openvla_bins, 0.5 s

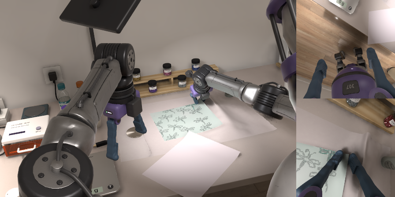R 226 2 1477, 6 43 90, 93 -35 10, 15. L -50 101 797, 9 87 49, 55 -45 71, 100. Camera 1519, -9 -87 -49

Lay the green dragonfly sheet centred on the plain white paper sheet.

124 131 129 127 126 133 1 128 128 128 128 128 128 255
